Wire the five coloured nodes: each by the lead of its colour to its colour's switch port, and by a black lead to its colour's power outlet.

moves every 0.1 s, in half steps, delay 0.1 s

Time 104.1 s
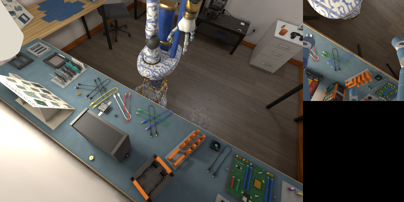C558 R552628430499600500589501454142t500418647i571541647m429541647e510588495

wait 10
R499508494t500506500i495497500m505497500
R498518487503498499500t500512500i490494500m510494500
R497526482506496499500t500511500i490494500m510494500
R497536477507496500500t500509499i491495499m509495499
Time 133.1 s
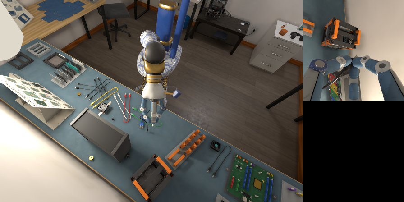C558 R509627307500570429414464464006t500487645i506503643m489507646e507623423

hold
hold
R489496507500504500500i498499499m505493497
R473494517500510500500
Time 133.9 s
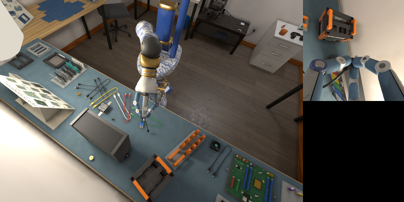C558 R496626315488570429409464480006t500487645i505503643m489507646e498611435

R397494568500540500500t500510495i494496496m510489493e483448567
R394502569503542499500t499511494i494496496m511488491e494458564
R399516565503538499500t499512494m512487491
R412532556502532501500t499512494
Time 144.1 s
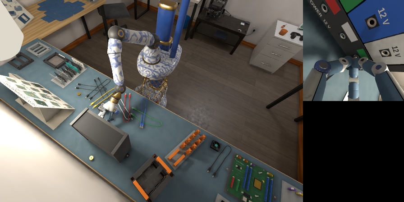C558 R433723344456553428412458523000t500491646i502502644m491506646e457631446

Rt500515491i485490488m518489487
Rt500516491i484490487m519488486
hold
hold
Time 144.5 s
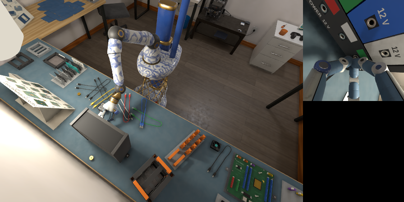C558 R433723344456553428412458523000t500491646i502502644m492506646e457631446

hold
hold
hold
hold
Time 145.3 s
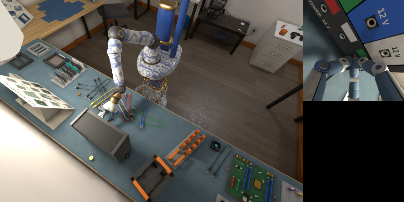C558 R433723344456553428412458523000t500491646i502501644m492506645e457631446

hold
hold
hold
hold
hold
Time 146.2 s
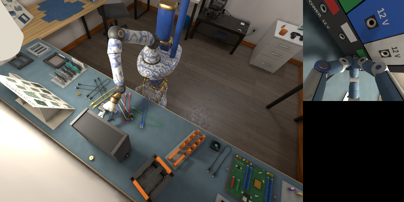C558 R433723344456553428412458523000t500491646i502501644m492506645e457632446

hold
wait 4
Rt500514492i487492490m517489488
R498498499t500504496i498498496m507495494
Rt500493500i511506502m495501500
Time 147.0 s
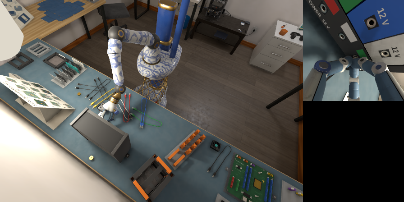C558 R433723344456553428412458523000t500491646i502501644m492506645e457631446

Rt500490501i515508503m491504501
hold
hold
Ri504503501
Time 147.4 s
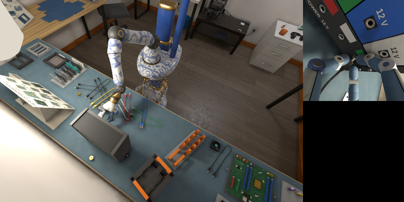C558 R433722344456553428412458523020t500481647i514508646m484509646e457631446

Ri504503501
R501500503t500497500i506504502m498501501
R505500508i507505502
R505498508t500498500i507504502m498501500
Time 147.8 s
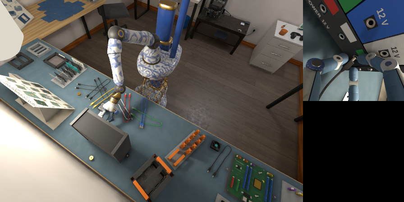C558 R433723344456553428412458523025t500479647i517510646m482510647e456631446

R502498504i503502501
Ri499500500
Ri498499499
hold
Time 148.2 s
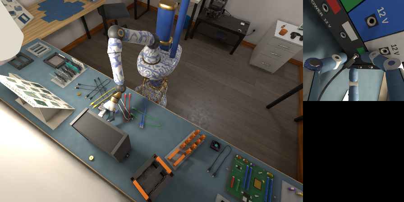C558 R434722345456553428412458523030t500478647i521512647m481511646e456631446

hold
R500502500496500502500t500502500i498498500m502499500
R501504503491502506500t500504498i496497498m504497498
R501506503488504509500t500502500i499499500m501499500
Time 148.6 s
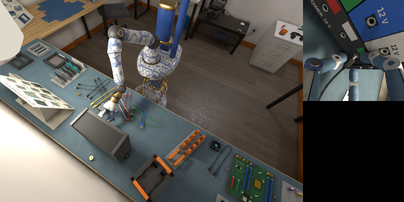C558 R434723345455551427413457524027t500479647i519511646m482511646e455632446

R501506503485504509500t500503499i497498499m503498499
R501508503482504510500t500507497i492495496m508496496
R499508502481504512500t500501500i499500500m501500500
R499508502484504511500t500497502i503502502m497502502
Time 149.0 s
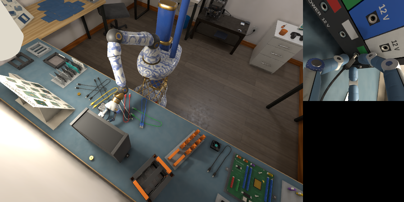C558 R434724346450539423417454531014t500485644i513507644m488507644e452639445

R499508502487504511500
R500506500489502507500
R498504499492502505500t500499500
R500502500495502504500
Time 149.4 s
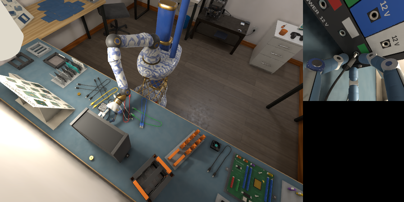C558 R434725345446529421420452537023t500481647i517510646m483510646e451645444

hold
hold
Rt500503500i498499500m502499500
Rt500505500i496498500m504497500
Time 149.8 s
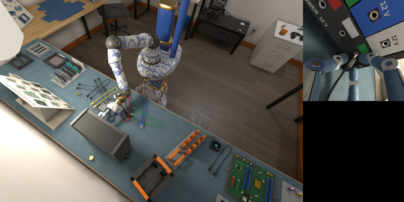C558 R434725345445527421421452538023t500481647i517510647m484510647e451645443

Rt500505500
Rt500505500i496497500m504497500
Rt500502499i498499499m503499499
Rt500506497i492496496m509495495
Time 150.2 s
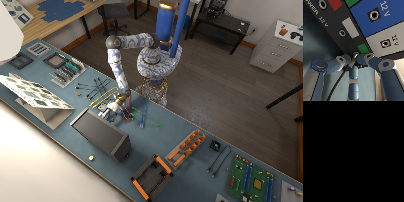C558 R434725345445527421421452538014t500486647i513507646m487508647e451645443

Rt500510494i487493492m514491491
Rt500512494i487492492m515490491
Rt500512494m513489491
Ri494496496
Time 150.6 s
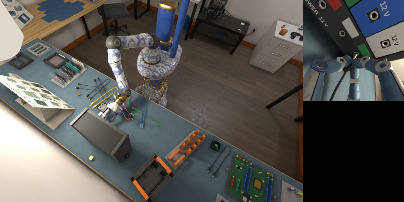C558 R434725345445527421421452538005t500488645i504503642m490508645e451645443

Rt500507497i499499500m508491495
hold
Rm508490494
hold
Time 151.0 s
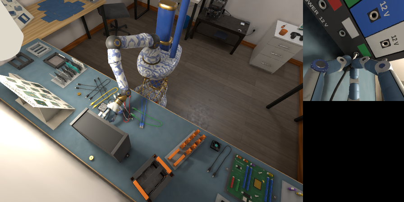C558 R434725345445527421421452538005t500487646i504502642m489508646e451645443

R498500499
hold
R501500503
R503498507501500498500t500508496i500501500m508489494
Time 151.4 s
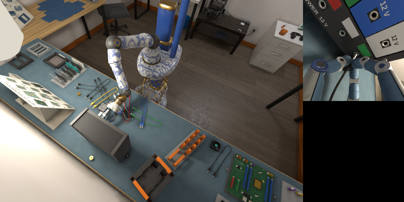C558 R434725346445527421421452538005t500487646i504502642m489508646e451645443

R504496509505502496500
R505492508510504495500
R505492503518506490500t500509496i498498499
R504492500523508486500
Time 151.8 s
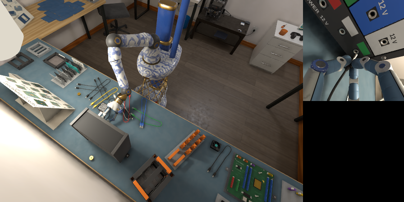C558 R434724347444535425420452537005t500487646i504503642m489507646e453640444

R504490498527510483500t500509495m509489493
R502488497529512483500t500511495i497498498m511488492e537452492
R503488495529512483500t500512494i495497497m513487491e540458489
R503490495527510483500
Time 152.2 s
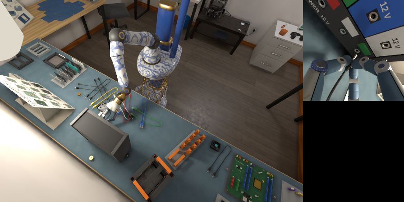C558 R435723347444555438418455534004t500487646i502502641m488507646e460631442

R502492497520508486500
R503494499512506491500
R502498501508502495500
R500500500
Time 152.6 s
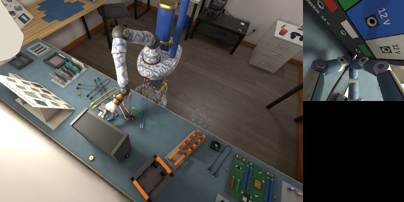C558 R435722347446564445416457533003t500487646i502501641m488507646e464628441

hold
hold
R493498496493492496500i497499498m513486491
R489496491488484493500
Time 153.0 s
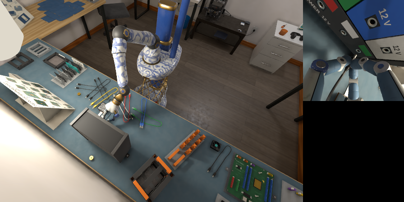C558 R435722346448564444415458532003t500487646i502501641m488507646e463628442

hold
R498498499497494498500
hold
hold
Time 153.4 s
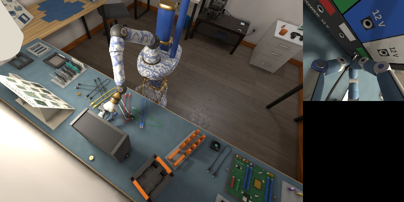C558 R434721345453563439412462528003t500487646i502501641m488506646e460628444

hold
hold
hold
R499500497501500498500
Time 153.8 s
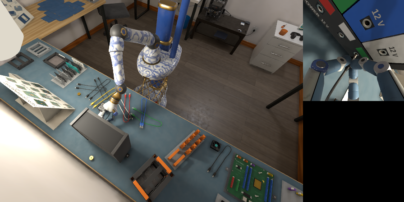C558 R434721345453563439412462528003t500487646i502501641m488506646e460628444

R499500497503500499500i498499499m513486490
R499500494503500499500
R498500496
R496500495
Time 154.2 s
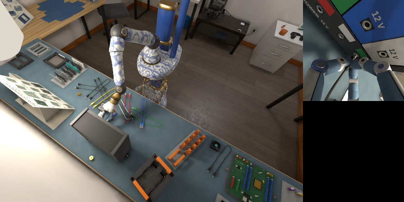C558 R434721345453564439412462527003t500487646i502501641m488506646e461628444

R495500492
R494502491
R494502491
R494502491
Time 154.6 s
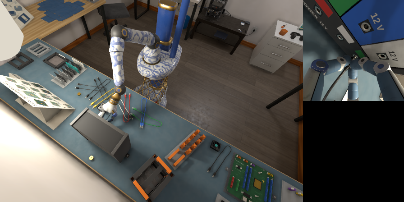C558 R433721344453565440412462527003t500487646i501501640m488505646e461628443

R494502491t499512494i499501500m513487490
R494504491
hold
R493502493t499512494i501501501
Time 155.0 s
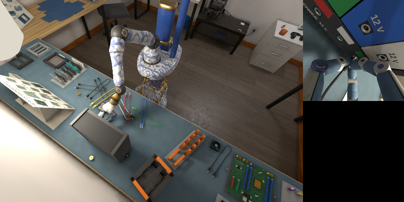C558 R433721343454565440412462527003t500487646i501501640m487505646e462629443

hold
hold
Rt499513493m514489491
R494502494t499508496m509493495
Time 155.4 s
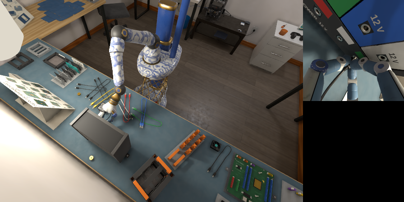C558 R433721343454565440412462527004t500486646i501501640m487504646e462629443

R497500498t500501499i499500500m502499499
R500500500t500499500i501500500m499500500
R501500503t500499500i501501500m499500500
R503502507496498502500t500498500i503501500m498500500
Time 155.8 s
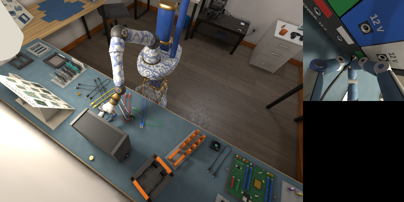C558 R433721344453565440412462527007t500484646i502501640m486506646e461628443

R504506512491492506500t500498500i503502500m498501500
R506508518487488511500t500497500i503502501m497501500
R507510516484486511500m498501500
R505510510485486509500i501501500m499500500
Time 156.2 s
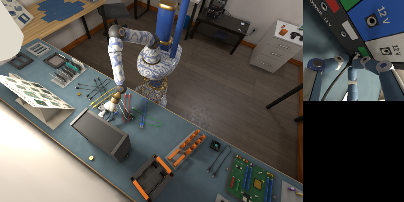C558 R435723346454556431412458524013t500481647i505504641m483507646e456631447

Ri504502501m500501500
hold
Ri505502502
R499500502498500499500i506503503m500501500
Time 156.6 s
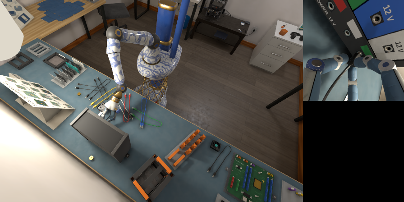C558 R435724347456553428412457522016t500481647i509506642m483508646e453634449

Ri506503504m500502500
Ri505503503
Rt500499500i504502502
hold
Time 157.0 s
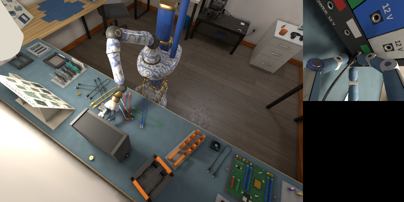C558 R435724347456553427412458523022t500481647i515509646m483509646e452634449

Rt500505500i498499501m503499500
Rt500505500m504498500
Rt500505500i496498500
Rt500505500i496497500m504498500
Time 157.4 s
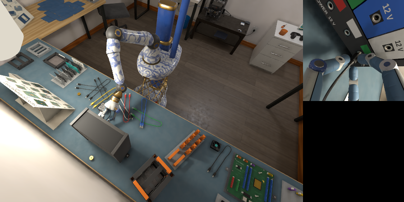C558 R435724347456553427412458523015t500485647i514508647m486508646e453634449

Rt500505500i496497500m504498500
Rt500500499i496497500m504498500
Rt500499500i495498500m504498500
Ri495497500m504498500
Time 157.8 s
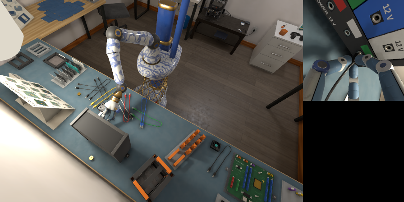C558 R435724347456553427412458523008t500487646i510505647m490506647e453634449

Rt500505498i494497496m506497497
Rt500507497i493497495m506497496
hold
Rt500506498i493496496m507496496
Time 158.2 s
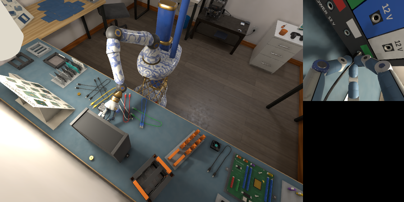C558 R435723347456553427412458523006t500489646i509505646m491505646e452634449

hold
hold
R500496500
R499492497
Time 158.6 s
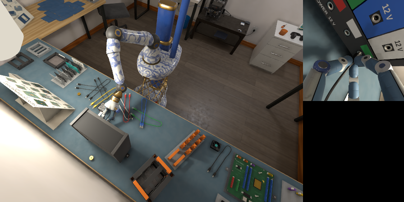C558 R435723347456553427412458523005t500489646i508505646m491506646e453634450

R498494496
R495498492
R494500491
R493500489
